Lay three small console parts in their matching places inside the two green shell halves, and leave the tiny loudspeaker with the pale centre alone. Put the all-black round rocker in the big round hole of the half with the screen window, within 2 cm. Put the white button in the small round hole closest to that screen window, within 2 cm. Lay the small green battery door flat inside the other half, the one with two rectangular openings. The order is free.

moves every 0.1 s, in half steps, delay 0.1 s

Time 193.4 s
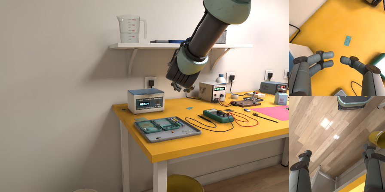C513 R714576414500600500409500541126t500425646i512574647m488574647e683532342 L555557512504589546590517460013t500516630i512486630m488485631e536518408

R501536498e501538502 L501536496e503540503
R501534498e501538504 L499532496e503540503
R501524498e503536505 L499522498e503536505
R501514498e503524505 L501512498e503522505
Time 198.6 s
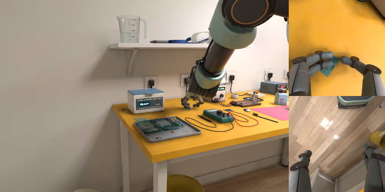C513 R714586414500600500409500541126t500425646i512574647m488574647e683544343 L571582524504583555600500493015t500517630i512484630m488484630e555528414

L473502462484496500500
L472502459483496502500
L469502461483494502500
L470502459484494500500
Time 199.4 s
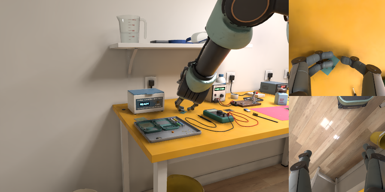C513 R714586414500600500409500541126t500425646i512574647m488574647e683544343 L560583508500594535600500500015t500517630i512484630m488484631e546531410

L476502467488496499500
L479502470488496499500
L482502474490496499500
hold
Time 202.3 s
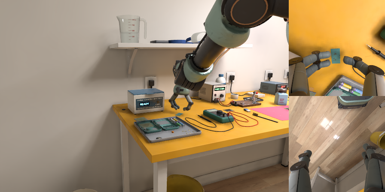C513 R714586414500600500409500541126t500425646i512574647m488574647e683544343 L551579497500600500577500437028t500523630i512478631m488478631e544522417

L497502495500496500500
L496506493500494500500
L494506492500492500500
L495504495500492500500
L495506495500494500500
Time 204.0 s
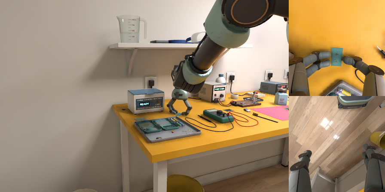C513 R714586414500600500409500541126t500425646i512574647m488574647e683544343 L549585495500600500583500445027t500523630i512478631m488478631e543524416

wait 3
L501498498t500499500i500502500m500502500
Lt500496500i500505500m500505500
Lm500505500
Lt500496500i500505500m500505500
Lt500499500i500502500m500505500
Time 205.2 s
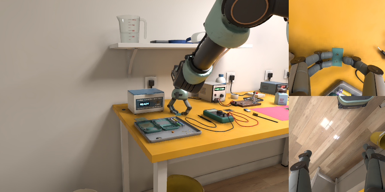C513 R714586414500600500409500541126t500425646i512574647m488574647e683544343 L549585495500600500583500445021t500521629i512483630m488483631e543524416

Lt500497499
hold
hold
L501490498
L499482496
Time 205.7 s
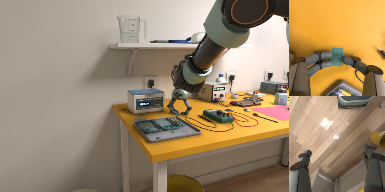C513 R714586414500600500409500541126t500425646i512574647m488574647e683544343 L549585495500600500583500445020t500520629i512482630m488482631e543524416

L489474487502498499500
L476470473504496499500
L449472459508498500500
L426478451510504501500
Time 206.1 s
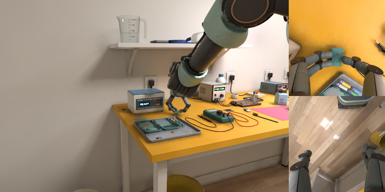C513 R714586414500600500409500541126t500425646i512574647m488574647e683544343 L546580492500600502584501446020t500520629i512483631m488483631e538526412

L414480443512512503500
L419480441509518505500
L432482436507526506500
L449482434503532505500
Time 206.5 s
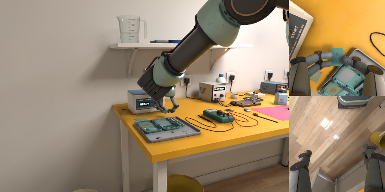C513 R714586414500600500409500541126t500425646i512574647m488574647e683544343 L527576480498599510578508438020t500520629i512483631m488483631e513525398

L472484436497534503500
L486488436495534503500
L500496438491534502500
L508500440490534499500
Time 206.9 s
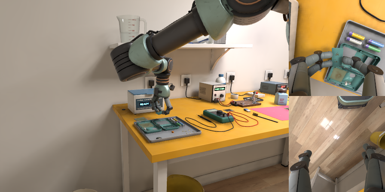C513 R714586414500600500409500541126t500425646i512574647m488574647e683544343 L522574466497599510559510420020t500520629i512483631m488483631e494509388

L512504449488530497500
L512508458488524497500
L510510472492518498500
L511512484494512498500
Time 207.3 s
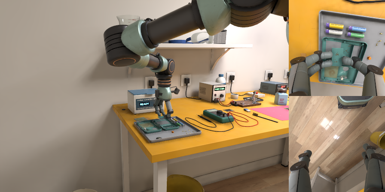C513 R714586414500600500409500541126t500425646i512574647m488574647e683544343 L525576456500600502541502409020t500520629i512483631m488483631e488498387

hold
L503500497
hold
hold
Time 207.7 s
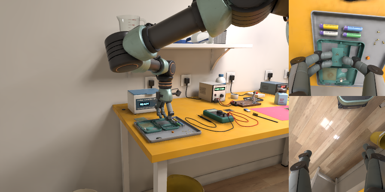C513 R714586414500600500409500541126t500425646i512574647m488574647e683544343 L526577455500600500538500407020t500520629i512483631m488483631e489502386

L502508494500502500500
L504520493
L504520495
L503512497
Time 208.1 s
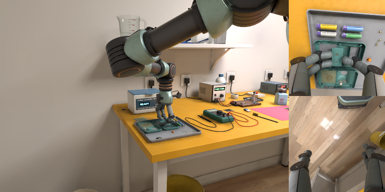C513 R714586414500600500409500541126t500425646i512574647m488574647e683544343 L526580455501600500537500407020t500520629i512483631m488483631e490506385

L501508498499500502500m500504498
hold
hold
L501498496
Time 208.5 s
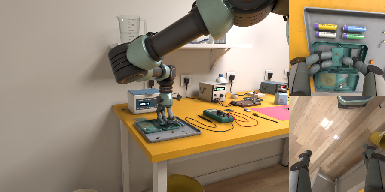C513 R714586414500600500409500541126t500425646i512574647m488574647e683544343 L526582455500600500537500407020t500520629i512483631m488483631e492510384

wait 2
L501496498t500498499i500502499m500503498
L501492498t500499500i500501500m500501500
L501488498t500501500i500499500m500499500
L499484496t500502500i500498500m500498500
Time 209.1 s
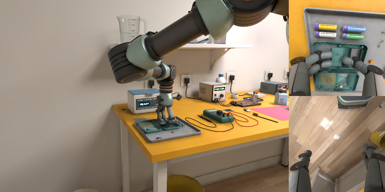C513 R714586414500600500409500541126t500425646i512574647m488574647e683544343 L526582455500600500537500407020t500520629i512482631m488482631e492510384

L499476496t500503500i500497500m500497500
L501470496t500502500m500497500
L501478496
hold
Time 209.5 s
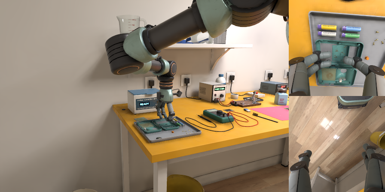C513 R714586414500600500409500541126t500425646i512574647m488574647e683544343 L526577455500600500537500407026t500523629i512480631m488480631e490504386

Lt500499500
L501498498
hold
L499496498t500504500i500496499m500497499
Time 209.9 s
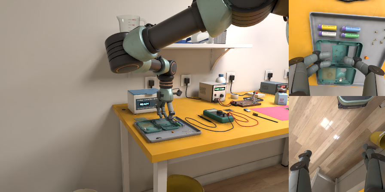C513 R714586414500600500409500541126t500425646i512574647m488574647e683544343 L526577455500600500537500407025t500522629i512479631m488479631e490503386

L494494500500494500500t500512502i500488501m500488501
L484492506500486500500t500515507i500480512m500480512
L469490514500476500500t500519515i500483514m500483514
L454486523502470501500t500514514i500489512
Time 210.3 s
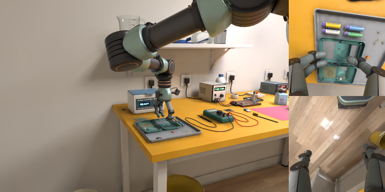C513 R714586414500600500409500541126t500425646i512574647m488574647e683544343 L525576456500600499542500409044t500531632i512470634m488470634e489502386

L438482529502466501500i500494506m500494506
L428482534502464501500i500496503m500496503
L419480538504464501500
L415482539508464502500
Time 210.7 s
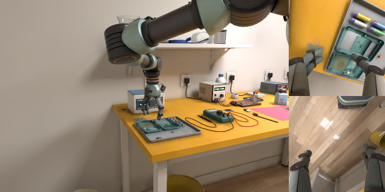C513 R714586414500600500409500541126t500425646i512574647m488574647e683544343 L510573464500600500566500425072t500545646i512456646m488456646e489497388

L412484540510464503500t500501499
L410486542514466504500
L414488541517468505500
L416488542521470506500
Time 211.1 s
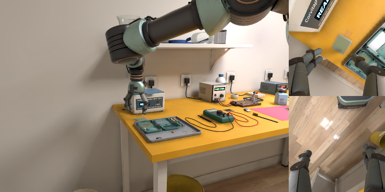C513 R714586414500600500409500541126t500425646i512574647m488574647e683544343 L490570474497600508583507445074t500546645i512455647m488455647e489497390

L424492542525472507500
L433494542527474507500
L438494543531478506500
L447496542533480507500
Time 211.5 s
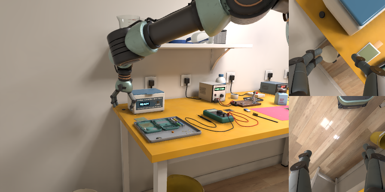C513 R714586414500600500409500541126t500425646i512574647m488574647e683544343 L473569484490596525592518466074t500546645i512455647m488455647e491498392

L457496542533482507500
L466498542534484505500
L474500541536488506500
L483502541537488508500
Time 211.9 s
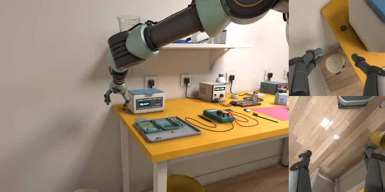C513 R714586414500600500409500541126t500425646i512574647m488574647e683544343 L464569495482587546595528484074t500546645i512455647m488455647e491500391

L490502539537490510500
L496502536536494512500
L500500531532498511500
L504500524528500510500
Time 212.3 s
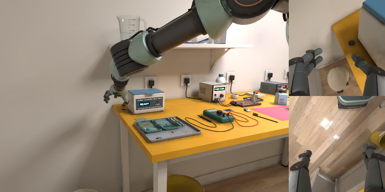C513 R714586414500600500409500541126t500425646i512574647m488574647e683544343 L462570504473570566593537498074t500546645i512455647m488455647e493506390

L504500516523500508500
L504500507515500506500
L503496503507500504500
L502496499
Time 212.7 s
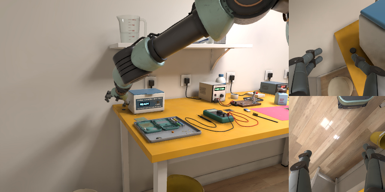C513 R714586414500600500409500541126t500425646i512574647m488574647e683544343 L462570508470559575591542504074t500546645i512455647m488455647e495511389

hold
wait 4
L503494497
hold
L501496496
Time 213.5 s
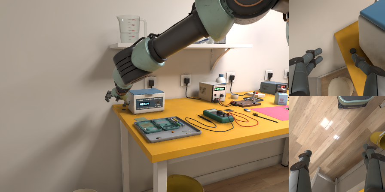C513 R714586414500600500409500541126t500425646i512574647m488574647e683544343 L462570508470558575591542504074t500546645i512455647m488455647e495511389

hold
hold
L500498500
L501500504
L500502506502500501500
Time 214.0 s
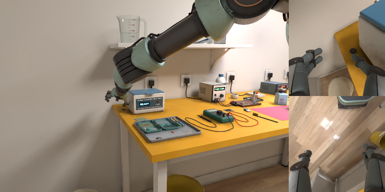C513 R714586414500600500409500541126t500425646i512574647m488574647e683544343 L462570508469559575591542504074t500546645i512455647m488455647e496511390

L500502506
L500500506
L498500506
L500500506
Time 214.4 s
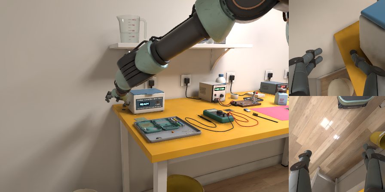C513 R714586414500600500409500541126t500425646i512574647m488574647e683544343 L462571510469558575591542504074t500546645i512455647m488455647e499514392

L500500506502500501500
L500500506
L500500506
L500502506502500501500
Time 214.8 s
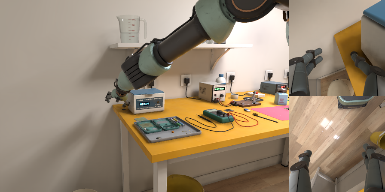C513 R714586414500600500409500541126t500425646i512574647m488574647e683544343 L461572512469557576590543504074t500546645i512455647m488455647e501515394

L500502506
L498500506
L498500506
L500502506
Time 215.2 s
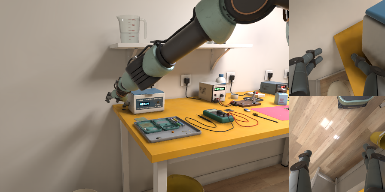C513 R714586414500600500409500541126t500425646i512574647m488574647e683544343 L461573514469557576590543505074t500546645i512455647m488455647e504516398

L501500504501500502500
L501502502
L502504499
L503506497
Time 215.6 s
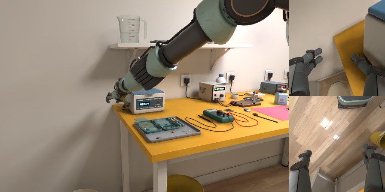C513 R714586414500600500409500541126t500425646i512574647m488574647e683544343 L461574516469556577590544505074t500546645i512455647m488455647e507517401

L501506496
L501496496
hold
hold
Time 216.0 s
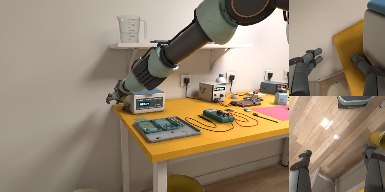C513 R714586414500600500409500541126t500425646i512574647m488574647e683544343 L461575516469556577590543505073t500545645i512455647m488455647e508517401

hold
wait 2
Lt500501501
hold
L502498492497502497500
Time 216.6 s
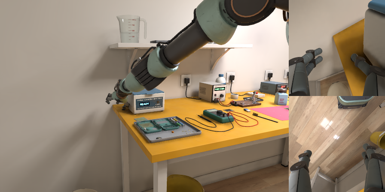C513 R714586414500600500409500541126t500425646i512574647m488574647e683544343 L461575516469556577590543505074t500546645i512455647m488455647e508517401

L504500485491502495500t500501500
L506502477485502494500
L507504473483504493500
L508504471481504495500
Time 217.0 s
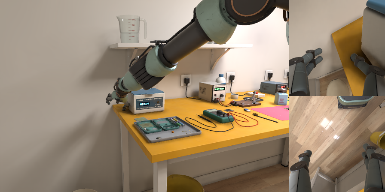C513 R714586414500600500409500541126t500425646i512574647m488574647e683544343 L462575514472562573591540501073t500545646i512455647m488455647e506516399

L508504469479504494500t500503500
L509504467479504494500
L509506465479504492500t500504500
L510506463479504492500t500505500
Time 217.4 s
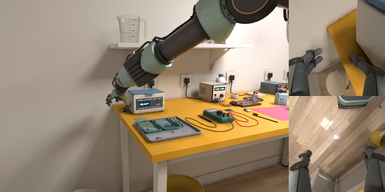C513 R714586414500600500409500541126t500425646i512574647m488574647e683544343 L464576508477573565593536493072t500544646i512455647m488455647e502513397

L510506463479504494500
L510506461478506496500
L510506461479506494500t500505500
L510506461481504495500
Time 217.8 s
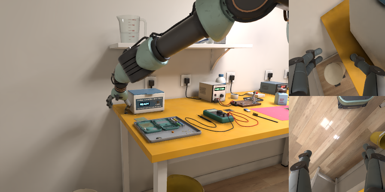C513 R714586414500600500409500541126t500425646i512574647m488574647e683544343 L466576501483582554595529485073t500545646i512455647m488455647e498510395

L512506462480504497500t500505500
L513506460480506497500
L510506461481506495500
L510504463482504497500
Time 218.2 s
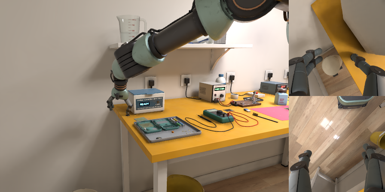C513 R714586414500600500409500541126t500425646i512574647m488574647e683544343 L468577493488590542595522479074t500547645i512455647m488455647e495507393

L509504465484504498500
L509504467486504498500t500502500
L508504469486504498500
L508504471488504499500t500501500
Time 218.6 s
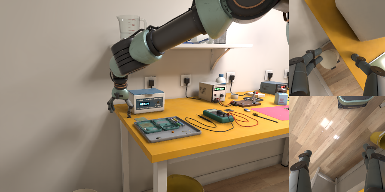C513 R714586414500600500409500541126t500425646i512574647m488574647e683544343 L471577486492594532595517473076t500548645i512455647m488455647e493504392

L509502475490502497500
L505502483492502498500t500499500
hold
L501500496499500502500
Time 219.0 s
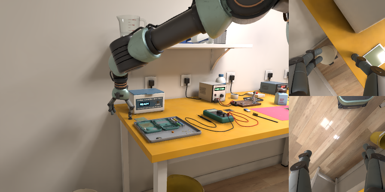C513 R714586414500600500409500541126t500425646i512574647m488574647e683544343 L472578482495597525595512470076t500549645i512455647m488455647e493503392

Lt500499500
Lt500498500
L501498498500500500500i500502499m500502499
L501492498t500492494i500510488m500510488
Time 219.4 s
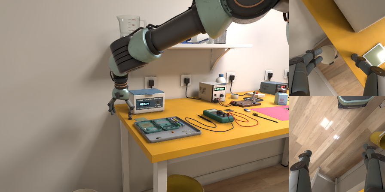C513 R714586414500600500409500541126t500425646i512574647m488574647e683544343 L472578482495597524595512470076t500548645i512455647m488455647e493504392

L501486498t500488488i500513484m500513484
L501480496501504502500t500487485i500511486m500511486
L504480495499510504500t500490489i500510493m500510493
L506486491495520505500t500493494i500510498m500510498
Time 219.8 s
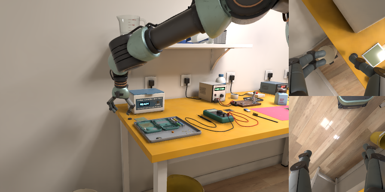C513 R714586414500600500409500541126t500425646i512574647m488574647e683544343 L472576482495597524594513469050t500536635i512468633m488468633e492502391

L508494492490528506500i500506499m500506499
L511498491488534505500t500497500i500505500m500505500
L513502491488536505500t500495500i500504500m500504500
L513502491488534505500t500496500i500500499m500500499
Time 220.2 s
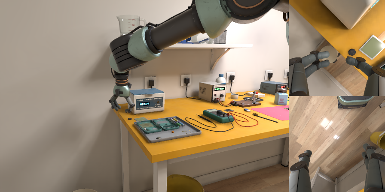C513 R714586414500600500409500541126t500425646i512574647m488574647e683544343 L474575480496598519586513451036t500529629i512476631m488476631e493503393

L517500490489534503500t500495499i500501499m500501499
L517500490491534502500t500497500i500501500m500501500
L517502490489534501500t500500499i500502500m500502500
L519502493489534501500t500501501i500500501m500500501
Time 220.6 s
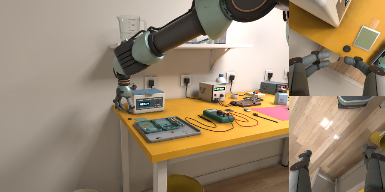C513 R714586414500600500409500541126t500425646i512574647m488574647e683544343 L477576479497599512570511429029t500524629i512478630m488478630e496505395

L521502493489536501500t500499500i500501500m500501500
L521504493490532499500t500500501
L520502495492528498500t500498500
L516502496494522498500
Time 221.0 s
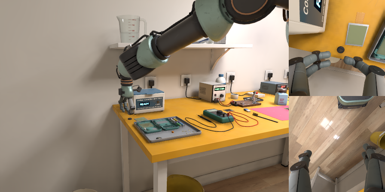C513 R714586414500600500409500541126t500425646i512574647m488574647e683544343 L481577478499600504549504413027t500524629i512479630m488479630e500509398

L512504495496516499500
L507504496498510499500
L503500497
hold
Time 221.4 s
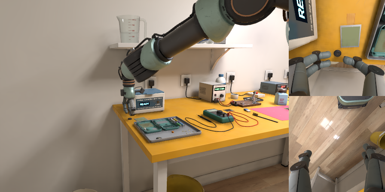C513 R714586414500600500409500541126t500425646i512574647m488574647e683544343 L483579478500600501537501407026t500522629i512479630m488479630e502510400

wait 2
L501498496
L501502496499498502500
L501506496
L501506496
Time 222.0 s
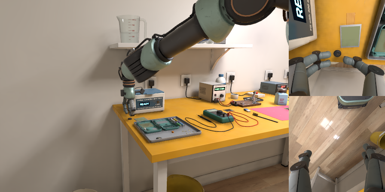C513 R714586414500600500409500541126t500425646i512574647m488574647e683544343 L483579477500600501538501407026t500522629i512479630m488479630e502511400

L501506496498500499500
L501506496
L501506498
L499504498
